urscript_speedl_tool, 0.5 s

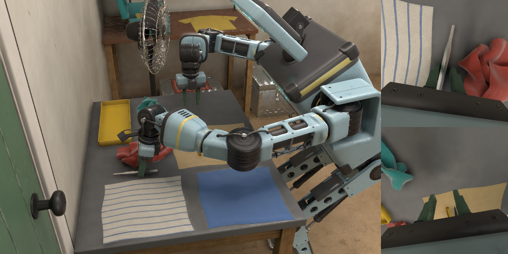R -9 696 1305, 1 100 1, 99 -1 17, 40. L -183 779 979, -25 97 -6, -10 3 99, 24. Base. Camera 1554, -1 53 85, 100 2 0

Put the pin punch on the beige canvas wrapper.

speedl(in_tool([0.000, 0.000, 0.000, 0.00, 0.00, 0.00]), a=5) # right
rq_move(163) # right
speedl(in_tool([0.000, -0.002, -0.002, 0.00, 0.01, 0.00]), a=5) # left
rq_move(218) # left
set_base([0.000, 0.000, 0.000])
